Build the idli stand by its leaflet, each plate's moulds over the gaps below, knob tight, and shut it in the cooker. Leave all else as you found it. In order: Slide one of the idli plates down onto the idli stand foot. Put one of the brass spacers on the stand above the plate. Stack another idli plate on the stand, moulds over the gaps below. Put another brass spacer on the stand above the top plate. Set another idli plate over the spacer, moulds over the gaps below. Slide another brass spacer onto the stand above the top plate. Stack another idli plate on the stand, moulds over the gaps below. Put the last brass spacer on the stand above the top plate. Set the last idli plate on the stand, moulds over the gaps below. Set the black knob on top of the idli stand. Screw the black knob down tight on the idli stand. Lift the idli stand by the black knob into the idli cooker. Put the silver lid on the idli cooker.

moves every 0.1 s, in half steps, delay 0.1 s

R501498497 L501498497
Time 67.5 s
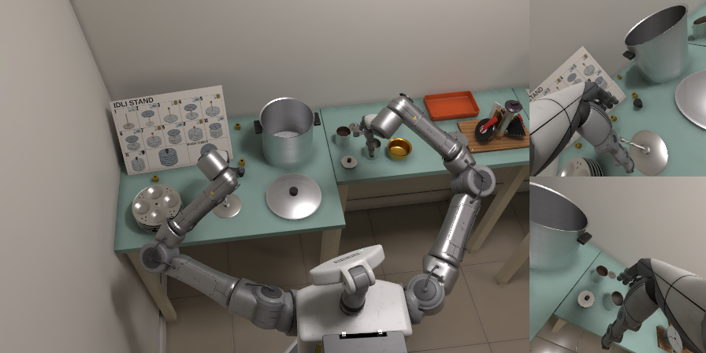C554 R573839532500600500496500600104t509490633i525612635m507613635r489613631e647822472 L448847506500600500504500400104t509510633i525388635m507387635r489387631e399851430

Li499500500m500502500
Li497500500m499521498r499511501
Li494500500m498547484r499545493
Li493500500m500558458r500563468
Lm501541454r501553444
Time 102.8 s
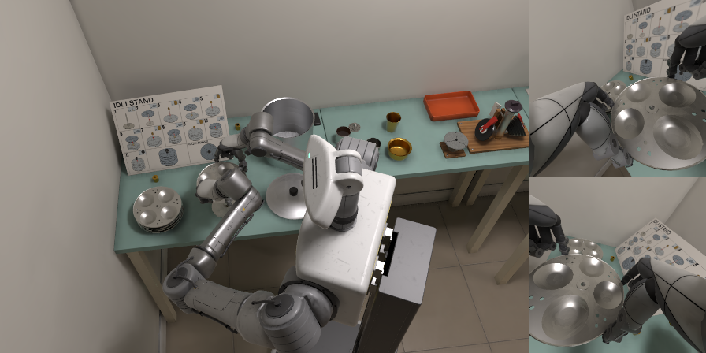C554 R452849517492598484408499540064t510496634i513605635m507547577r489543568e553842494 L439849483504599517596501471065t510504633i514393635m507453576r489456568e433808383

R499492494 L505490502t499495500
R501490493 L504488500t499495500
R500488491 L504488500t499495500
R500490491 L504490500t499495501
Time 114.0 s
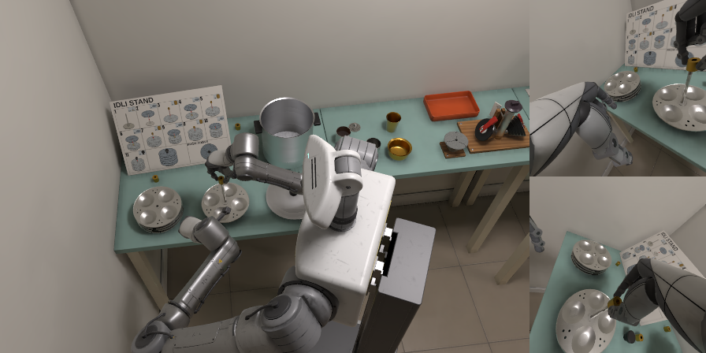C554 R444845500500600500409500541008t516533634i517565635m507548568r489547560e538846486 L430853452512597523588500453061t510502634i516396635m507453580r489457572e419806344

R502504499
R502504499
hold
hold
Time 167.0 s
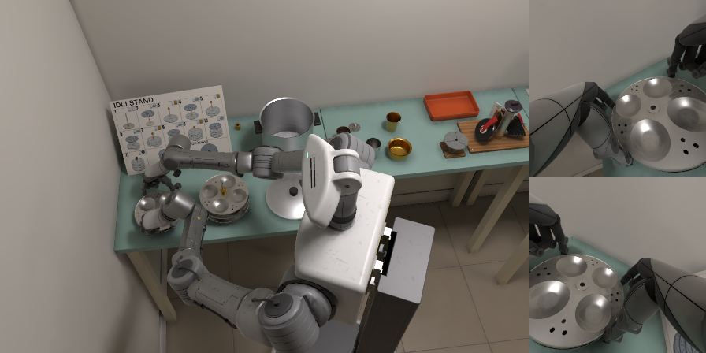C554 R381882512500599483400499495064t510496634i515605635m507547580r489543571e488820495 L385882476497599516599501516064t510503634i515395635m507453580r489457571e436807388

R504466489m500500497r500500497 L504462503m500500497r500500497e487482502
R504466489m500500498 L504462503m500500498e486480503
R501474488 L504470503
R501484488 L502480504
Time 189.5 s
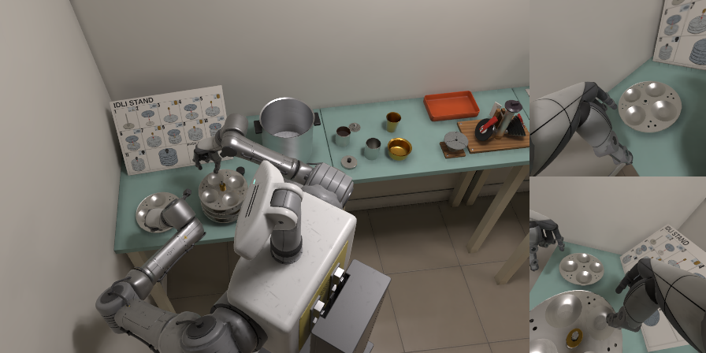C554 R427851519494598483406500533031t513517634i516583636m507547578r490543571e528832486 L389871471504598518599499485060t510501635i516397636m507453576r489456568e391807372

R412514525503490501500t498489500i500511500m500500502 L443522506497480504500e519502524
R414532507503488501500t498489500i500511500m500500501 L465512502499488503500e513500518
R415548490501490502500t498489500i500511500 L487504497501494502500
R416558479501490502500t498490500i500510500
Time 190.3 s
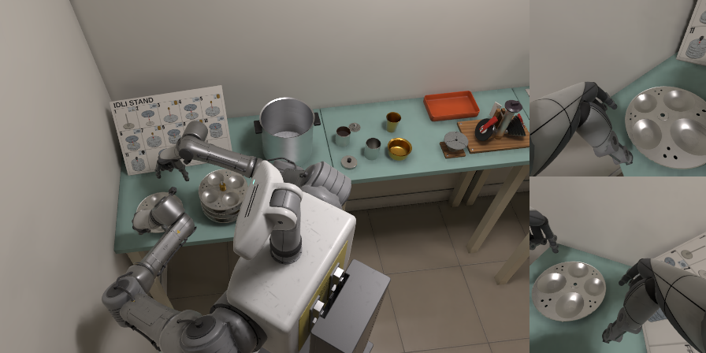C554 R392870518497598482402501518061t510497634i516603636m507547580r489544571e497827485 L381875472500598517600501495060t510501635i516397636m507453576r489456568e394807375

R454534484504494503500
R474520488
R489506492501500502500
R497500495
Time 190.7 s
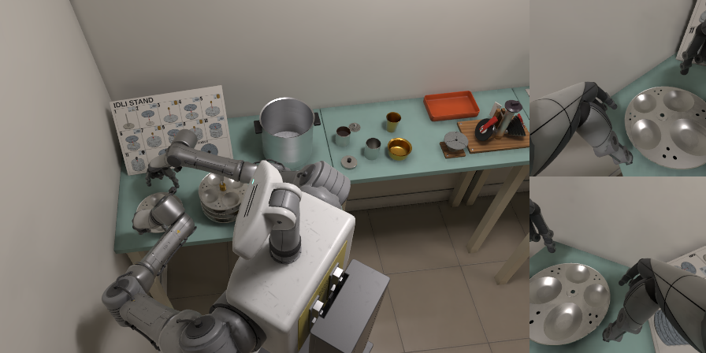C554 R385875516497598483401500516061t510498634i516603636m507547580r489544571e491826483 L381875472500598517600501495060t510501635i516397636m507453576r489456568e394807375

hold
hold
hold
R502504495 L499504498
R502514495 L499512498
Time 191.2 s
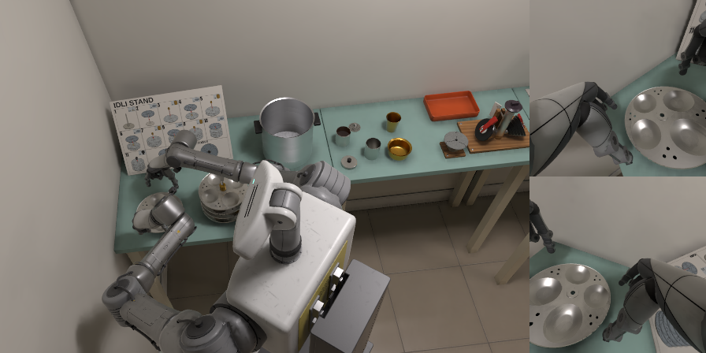C554 R385875516497598483401500516061t510498634i516603636m507547580r489544571e491826483 L381875472500598517600501495060t510501635i516397636m507453576r489456568e394807375

R501526493 L500526500
R501532493 L500534500
R502534490 L503536501
R501532488 L502530504
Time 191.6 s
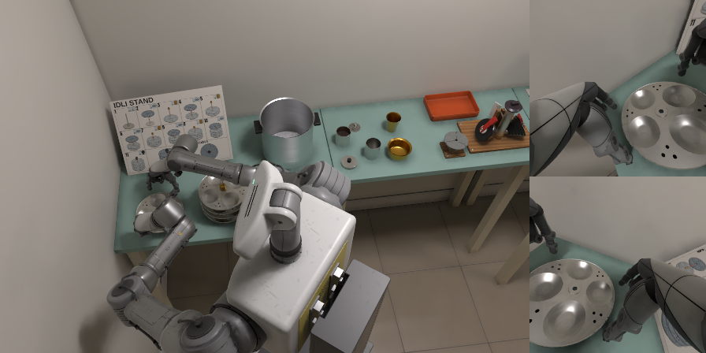C554 R385882515497598483401500516061t510498634i516603636m507547580r489544571e490827481 L381882473500599517600500495060t510501635i516397636m507453576r489456568e397810376

R500522487 L503522505
R499512485 L503514510
R499504485 L503504510
R499498485 L503498510
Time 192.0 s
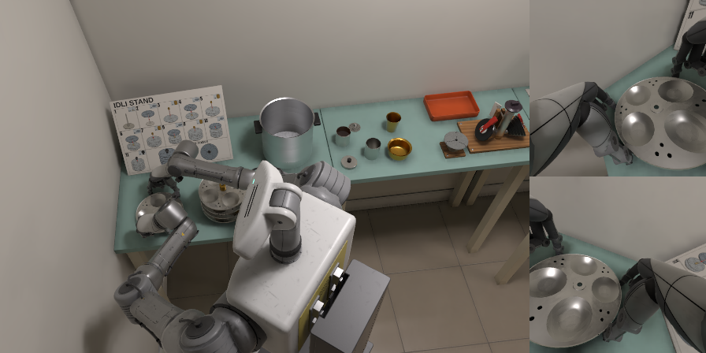C554 R385886513497598483401500516061t510498634i516604636m507547580r489544571e490828480 L381886475500599517600501495061t510501634i516397636m507453576r489456568e401811379

R500492487t500499500 L504492507
R500486487t500502500i501498500m500500498r500500499 L503486505
R501476488m500500497r500500497 L502474504e494484510
R500466491 L502464504e488480508
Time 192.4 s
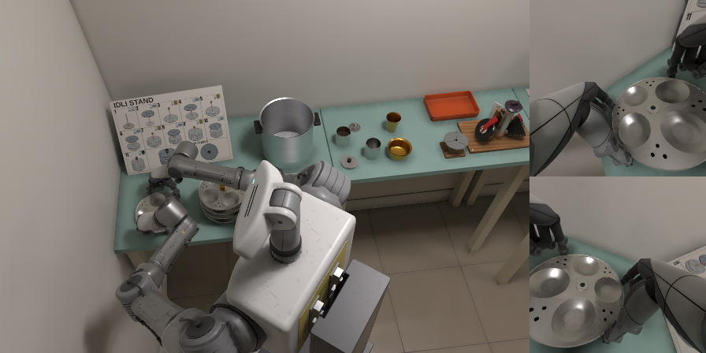C554 R385883512497599483401500516063t510496634i514605635m507547578r490544570e491829479 L381884476500599517600501495064t510504634i515395636m507453576r489456568e400810380

R500466491m500500498 L502462504
R500472491 L503470501
R500484491 L503482501
L503490501
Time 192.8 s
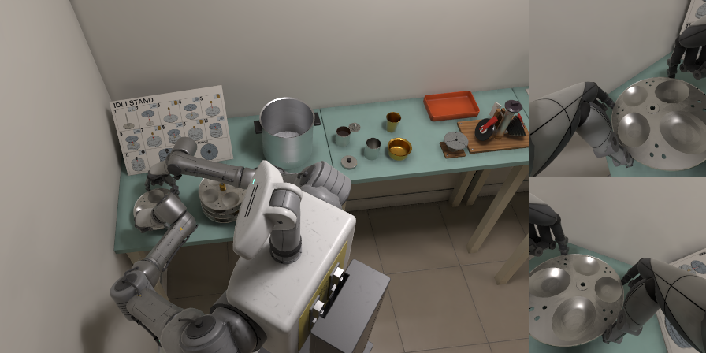C554 R385878512497599483401499516063t510497634i514606635m507547576r490544568e491828480 L381879476500599517600501495065t510504634i515395635m507453576r489456568e398808379

R500496491
hold
hold
hold
R505488491 L506484504
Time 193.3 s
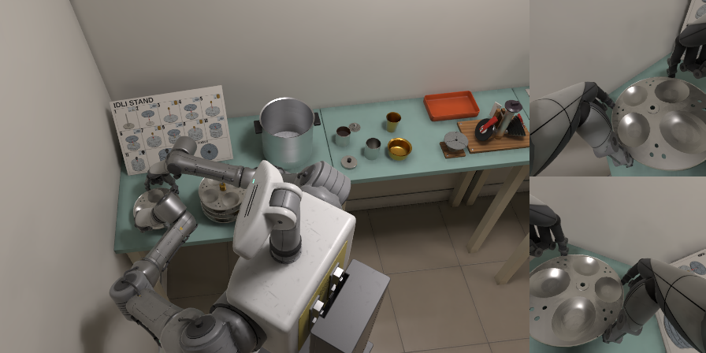C554 R385878512497599483401500516063t510497634i514605635m507547576r490544568e491828481 L381879476500599517600501495065t510504634i515395635m507453576r489456568e398808379

R512476492500502500500 L511472504500504500500
R525458492500506500500 L520454504500506500500
R535444494498508501500 L527440505502508499500
R545428496498510501500 L535426507502512499500e479470503
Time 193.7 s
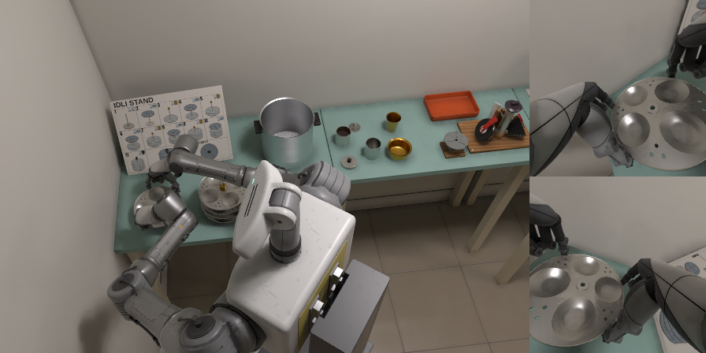C554 R388873512496599484402499519063t510497634i514606635m507547576r490544568e497830482 L383873476501599517600501493065t510504634i514394635m507453576r489456568e395806379

R551418495498512501500 L538416508500514500500e477462507
R553412494499512498500 L539410507500514500500t499497500e478460509
R554412496499512498500 L540410509502514499500t499497500e483464511
R558422496499512498500 L545418509502514499500t499497500e489466514
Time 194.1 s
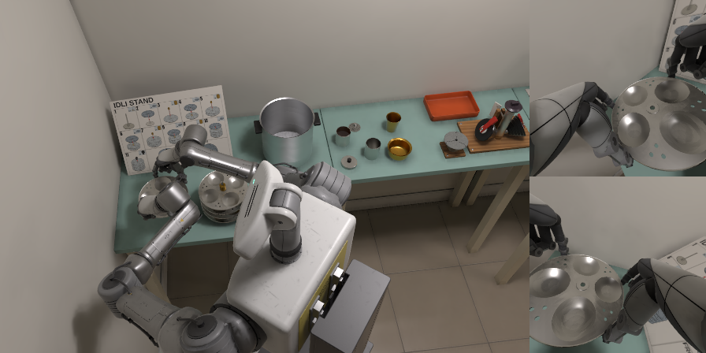C554 R397859513494599484404499527064t510496634i514606635m507547576r490544568e503831483 L390859477502599517599501485065t510504634i514394635m507453576r489456568e392801379

R565432497498512501500 L552430510500514500500t499497501
R576450496497512499500 L563446511500514500500t499497501
R586464498499512498500 L573462513500514500500t499496501
R596482500499512498500e566516490 L583478515499514498500t499496500
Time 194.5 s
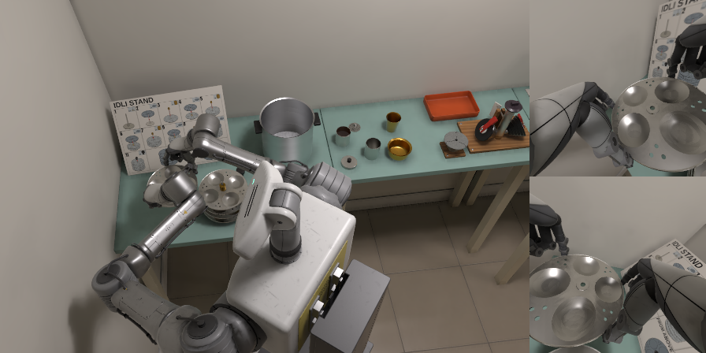C554 R413845514493599484407499537064t510496634i514606635m507547576r490544568e517832485 L401845480504599517597501475065t509505634i514394635m507453576r489456568e391795382

R600492500497512499500 L589490514500514500500t499496500
R602498499497512499500 L594496514502514499500t499496500e530502534
R602498499500512500500 L591496513502514499500t499496501
R595500498500510500500 L585498514502512499500t499497501
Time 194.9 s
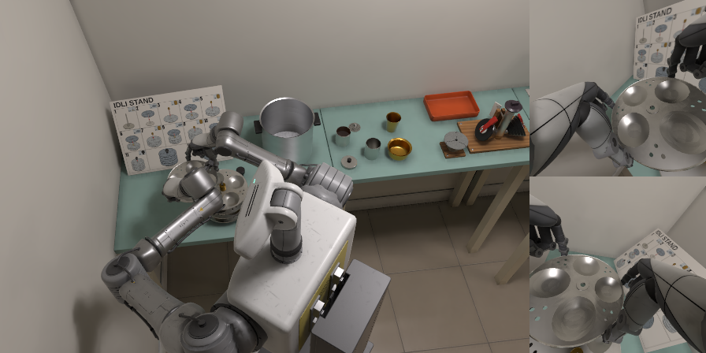C554 R430843515491598485410499544064t510496634i514606635m507547576r490544568e529835482 L416844482505599516594501467065t510504634i514394635m507453576r489456568e395796387

R586504498499508498500 L580500512502510499500t499497501
R568506498 L567504509500508500500t499496500
R552506497499502498500 L555504507t499496500i503503501
R532504498 L536504505t499496500
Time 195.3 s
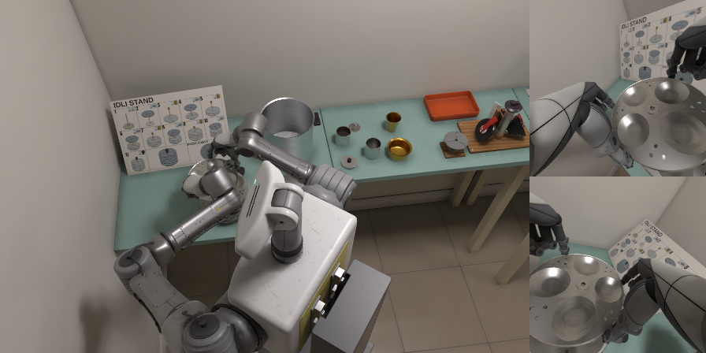C554 R449844517491599486413499550064t510496634i514606634m507547576r490544568e546836477 L433845485506599516592501460066t510505634i514394635m507453576r489456568e403798393

R518504496 L523502502t499496501
R507500492 Lt498496501
L506498499t498496501
Lt498496500
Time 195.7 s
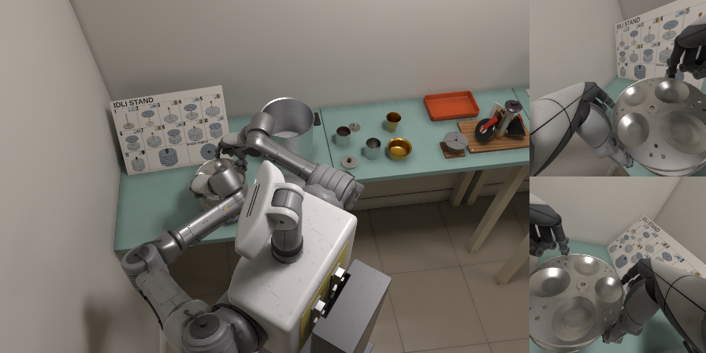C554 R453845517491599486414500550064t510496634i514606634m507547576r490544568e549836476 L436845485506599515592501460066t509505634i515394635m507453576r489456568e405799394

R499498494 Lt498496500
Lt498496500
Lt498496501
Lt498496501
R498500492 L504498500t498496501
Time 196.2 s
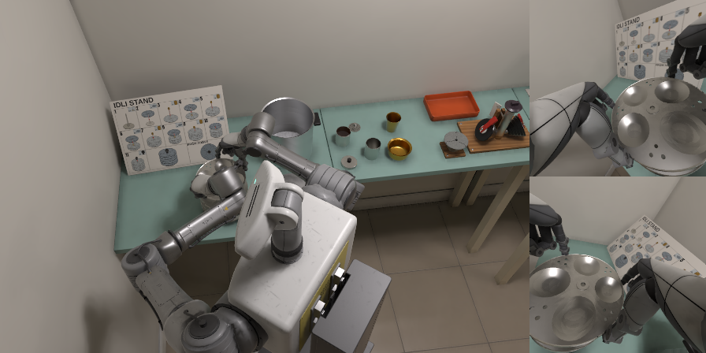C554 R453845517491599485414500550064t510496634i514606634m507547576r490544568e549836476 L436846485506599515592501460066t510505634i515394635m507453576r489456568e405799394

R501502493 L506500499t498496500
R501508493 L507506501t498496500
R501510493 L507508501t498496500e504496503
R501512493 L507510501t498496501e500490504
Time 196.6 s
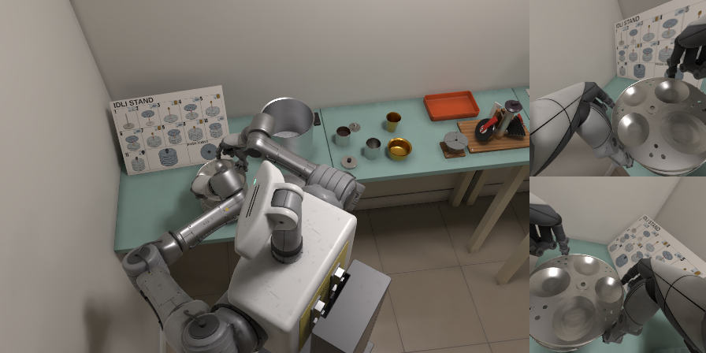C554 R453847517491599486414500550064t510496634i514606634m507547576r490544568e549837475 L437847485506599515592501460066t510505633i515394635m507453576r489456568e406799394

R501510493 L506508499t498496501e496486506
R498508492 L504506500t498496501e496486506
R498506492 L504504500t498496500e496484506
R498506492 L503502501t498496500e498488505
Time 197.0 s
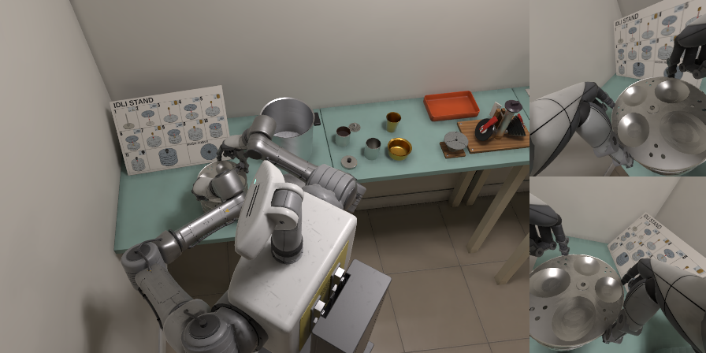C554 R454849517491599486414500550064t510496634i514606634m507547576r490544568e550837474 L437849485506599516592501460066t510505634i515394635m507453576r489456568e405797395

L504502498t498496500e500494504
Lt498496500
L503500501t498497500
Lt498497500
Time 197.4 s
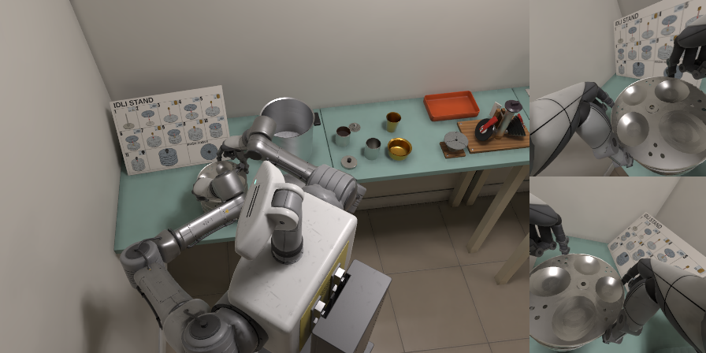C554 R454849517491599486414499550064t510496633i514606634m507547576r490544568e550837474 L437850485506599516592501460066t510505633i515393635m507453576r489456568e404796395

Lt498497501
Lt498496501
R499498494 L504498498t498496501
R499496494 L504494498t498496500
R499492494 L502492499t498496500
R498490492 L502488499t498496500
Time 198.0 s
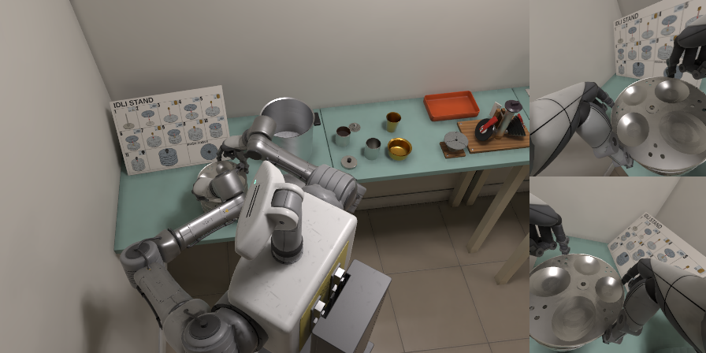C554 R454849517491599485414500550064t510496633i514606634m507547576r490544568e550837475 L437849485506599516592501460066t510505634i515393635m507453576r489456568e404796395

R498488492 L504488498t498496501
L504488498t498496501
R499494494 Lt498496501
Lt498496500
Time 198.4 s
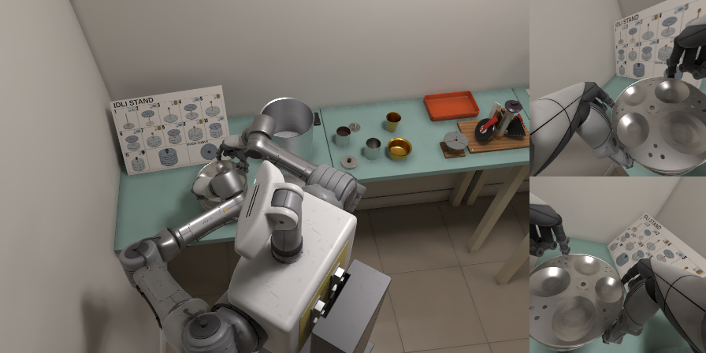C554 R454848517491599486414500550064t510496633i514606634m507547576r490544568e550837475 L437848485506599516592501460066t509505634i515393635m507453576r489456568e404795396

Lt498496500
Lt498496500
Lt498496501
R497498495 L503498501t498496501
L503498501502500499500t498496501
R495502494 L500500500t499496500
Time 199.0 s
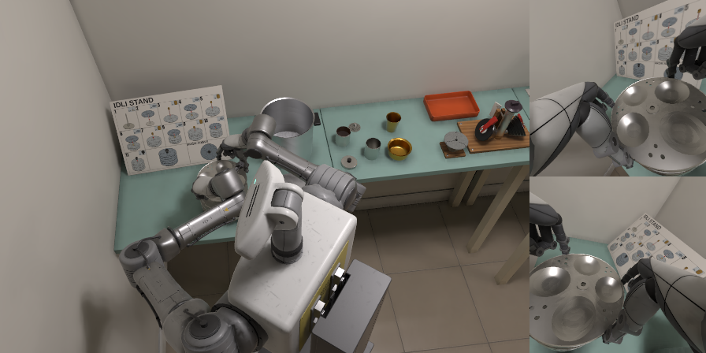C554 R454848517491599486414500550064t510496633i514606634m507547576r490544568e550837475 L437848485506599516592501460066t509505634i515393635m507453576r489456568e404795396

R495504494 L500504500t498496500
R495506494 L502506499t498496500
R497506495 L504506498t498496501
R499506494 L504504498t498496501
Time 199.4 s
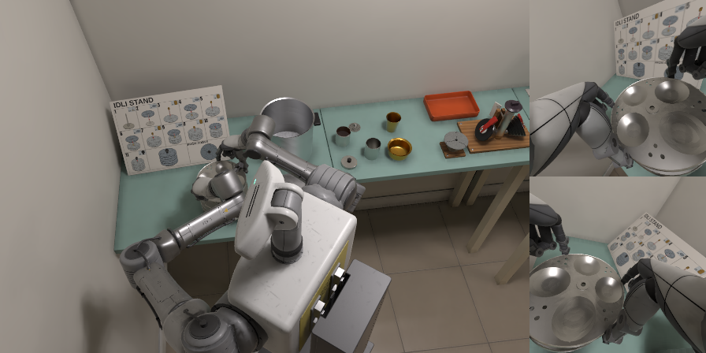C554 R453849517491599485414500550065t510496633i514606634m507547576r490544568e549837475 L437850485506599516592501460066t510505633i515393635m507453576r489456568e404796395

Lt498496501
R498502492500498500500 Lt498496500
Lt498496500
Lt498497500
Lt498497500
Lt498496500
